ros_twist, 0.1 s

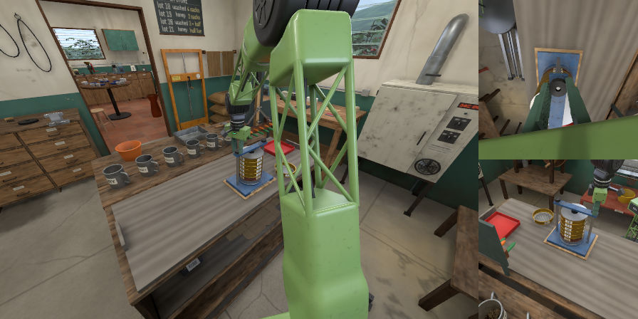R 741 60 250, 0 0 -100, 66 75 0, 27. Base. Head -10 33. Camera 28 179 681, 83 -15 -54, -18 -98 0

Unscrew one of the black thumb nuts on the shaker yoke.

twist: {linear: {x: 0.005, y: -0.001, z: 0.000}, angular: {x: 0.00, y: 0.00, z: 1.51}}
gripper: {position: 0.000}
cmd_vel: {linear: {x: 0.000, y: 0.000}, angular: {z: 0.00}}
head: {pan: 0.00, tilt: 0.00}
